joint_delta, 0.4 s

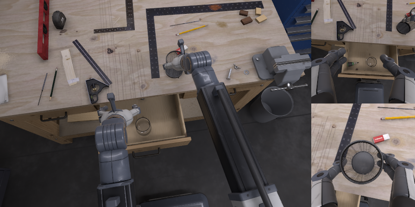R joints -6 87 259 4 -54 83, 859 -70 246, 54 12 -83, 21 -98 0, 71, tips 0 -47 146, 12 41 146, -12 41 146. L joints 0 96 41 0 -61 91, 649 172 332, 57 0 -82, 2 -100 1, 81, tips 0 50 146, 12 -48 147, -12 -48 147. Torso joints 701. Camera 399 81 1018, 35 -5 -94, -15 -99 -1

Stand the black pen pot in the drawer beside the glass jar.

R496533491495468508485t500528495i500477496m500476496 L500500500500500500501t500500500i500500500m500500500
